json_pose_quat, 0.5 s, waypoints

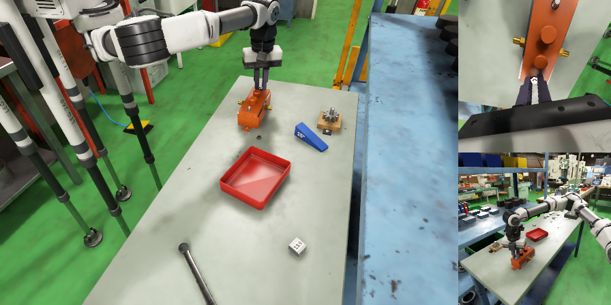R 691 89 69, 0 -1 -100, -93 -37 1, 12. Base. Camera 820 -701 536, -21 69 -69, 96 26 -4
{"arm": {"position": [0.691, 0.089, 0.069], "rotation": [0.004, 0.827, -0.562, 0.000], "gripper": 0.012}, "base": [0.000, 0.000, 0.000]}

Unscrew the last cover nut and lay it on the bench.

{"arm": {"position": [0.692, 0.089, 0.069], "rotation": [0.005, 0.993, -0.114, 0.001], "gripper": 0.008}}
